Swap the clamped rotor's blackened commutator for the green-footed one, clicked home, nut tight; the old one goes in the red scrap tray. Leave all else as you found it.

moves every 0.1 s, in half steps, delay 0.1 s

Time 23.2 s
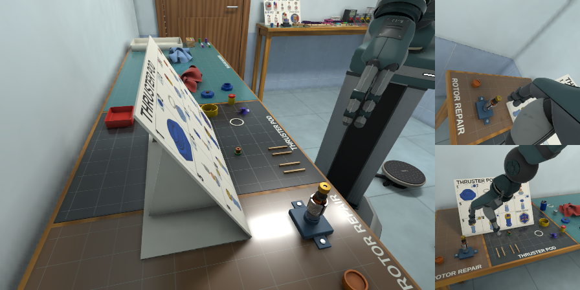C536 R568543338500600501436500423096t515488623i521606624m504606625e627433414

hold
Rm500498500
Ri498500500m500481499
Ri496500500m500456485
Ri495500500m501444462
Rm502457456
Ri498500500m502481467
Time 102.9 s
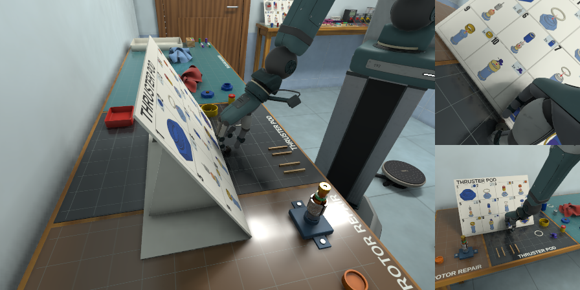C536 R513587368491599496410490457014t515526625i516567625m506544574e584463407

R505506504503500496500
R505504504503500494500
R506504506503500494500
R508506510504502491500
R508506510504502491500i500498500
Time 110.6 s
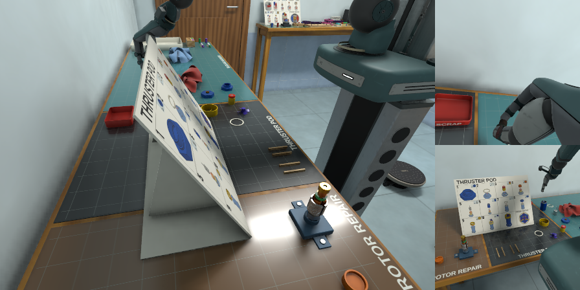C536 R443557433491597476408501540004t516533624i516559625m507545563e547455432

R431542433483510502500
R445554434486506503500
R460564440489504501500
R477558453492502502500
R491542471
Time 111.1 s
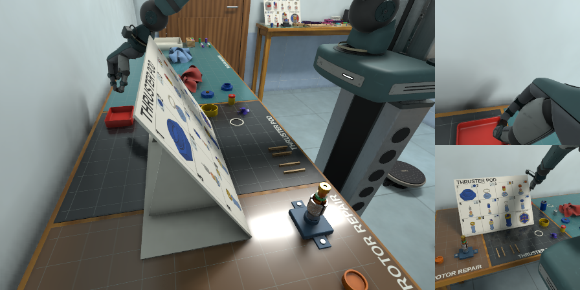C536 R425569415488592464412506546004t516533624i516559625m507545563e534473425

R499520485
hold
R500500500500500500500
hold
R500502500t500510497
R501516502
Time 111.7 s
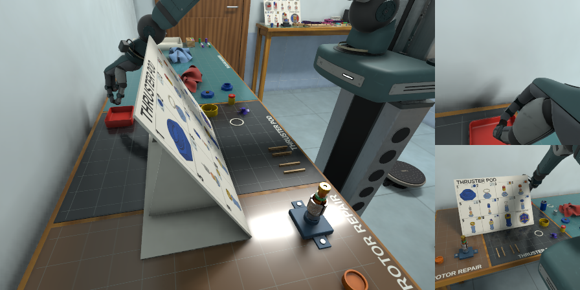C536 R424575411487591462412506546004t516533624i516559625m507545563e532478424

R502530504
R502542504
R501546502
R500538500
R500530500t500508498i501492498
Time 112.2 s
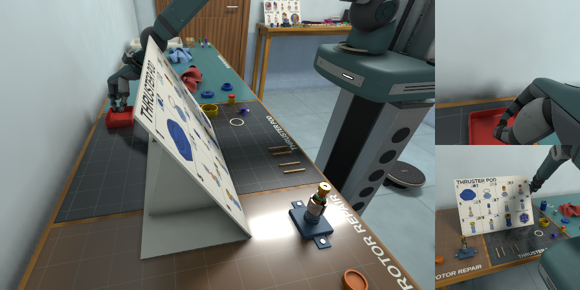C536 R424584411487592462412506546004t515533624i516559625m507545563e530483424

R500516500t500503499i500497499
Rt500499500i500501500
R501500502t500497500i500503500
Rt500495500i500504500
hold
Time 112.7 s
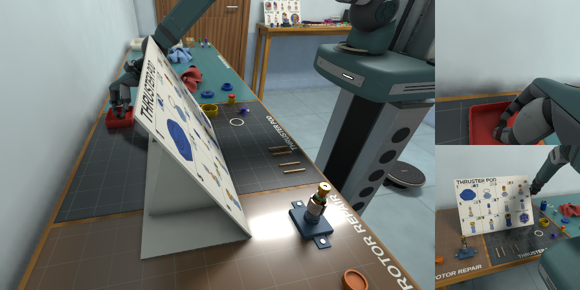C536 R424588411487592462412506546007t515531624i515561626m507545563e529486424

Rt500498500i499503500m500500502
Rm500497504
Ri500501500m500499505
Rm500498505
Rm499500507
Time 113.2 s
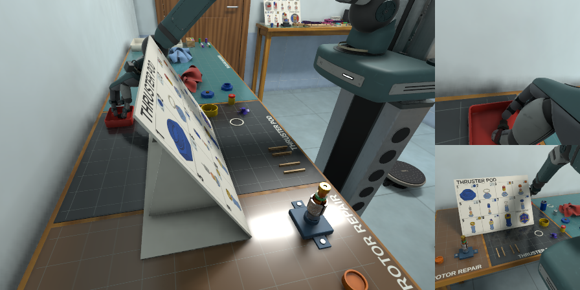C536 R424588411487592462412506546011t515528624i515566626m507543566e529486424

hold
Rm500501504
R500496500
R500482500m500501502
R500466500
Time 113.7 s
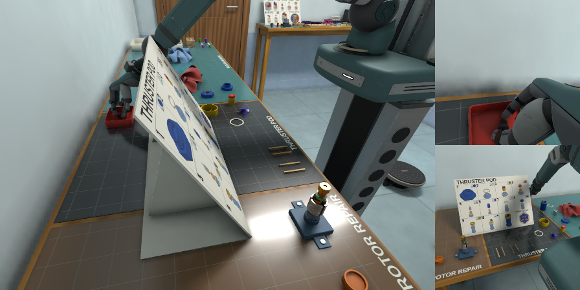C536 R424587411487592462412506546012t515528624i515566626m506543573e529485424

R501444502
R501426506t500495500i500505500
R505420518504496500500t500483500i500517500
R507422530509492500500t500482500i500518500
R510428543513490499500
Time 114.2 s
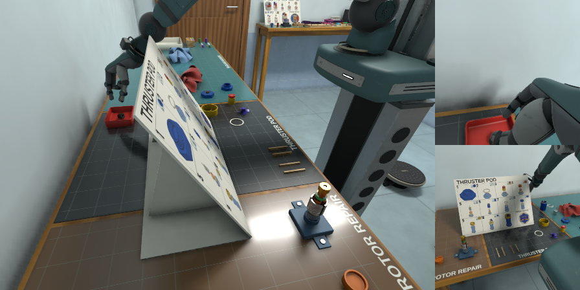C536 R425571413487592463411505546020t515523625i515571626m506544574e533475425

R513434552516488500500
R515440556518488499500
R513444552517488498500
R509458541513490499500
R506472527509494500500
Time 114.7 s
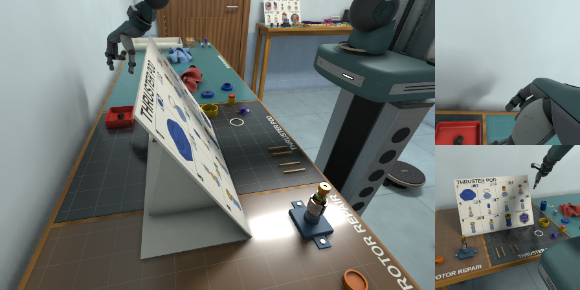C536 R428554427490597476407499536040t515510624i515584626m506544574e540464430

R503486514
R501494506502498499500
hold
R500500500500500500500
hold
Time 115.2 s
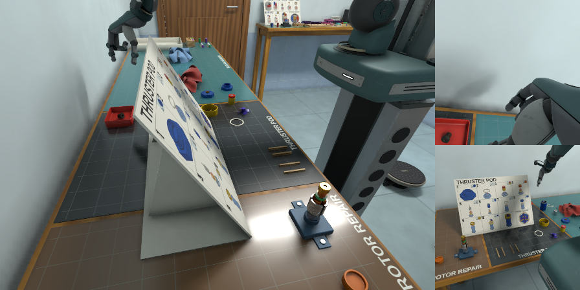C536 R429550431491598480406498533040t515510624i515584626m506544574e542461431

hold
hold
hold
hold
hold
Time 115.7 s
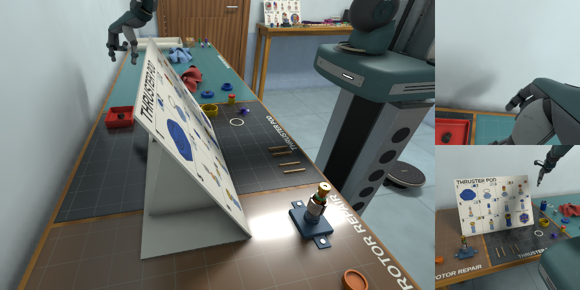C536 R429550431491598480406498533040t515510624i515584626m506544574e542461431

hold
hold
hold
hold
hold
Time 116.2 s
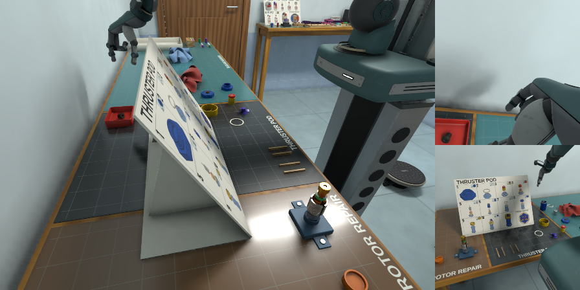C536 R429550431491598480406498533040t515510624i515584626m506544574e542461431

done
